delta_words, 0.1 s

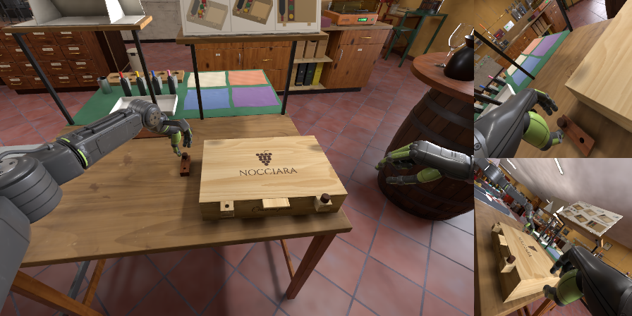R 369 371 354, -45 83 35, -64 -56 52, 14, tips 15 26 124, 15 67 126, 6 43 74, -10 40 66, -21 39 60. L -195 472 572, 0 100 0, -32 0 -95, 37, tips 15 -21 124, 24 -73 125, 6 -72 125, -10 -40 66, -21 -39 59. Base. Head -6 42. Camera 547, 0 67 74, 100 0 0

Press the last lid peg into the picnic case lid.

R right 0 open 1t500500500i500500500m500500500r500500500l500500500 L down 11 close 1t500500500i500500500r500500499l500500500 B500500500
